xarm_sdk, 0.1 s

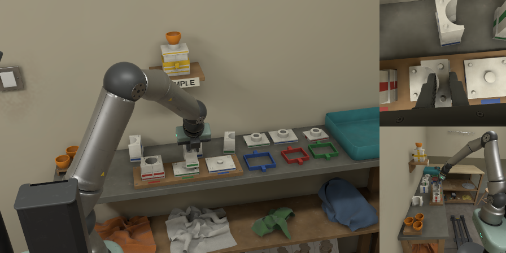R 434 -363 98, 47 0 -88, 1 -100 1, 19. Base. Camera -901 -216 936, 87 -9 -49, -14 -99 -6
arm.set_servo_cartesian([433.6, -362.9, 98.5, 179.6, -28.2, 0.7])
arm.set_gripper_position(148)
base.move(0.0, 0.0, 0.0)

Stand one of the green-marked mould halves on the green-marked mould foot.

arm.set_servo_cartesian([433.7, -363.0, 93.5, 180.1, -28.0, 1.0])
arm.set_gripper_position(76)
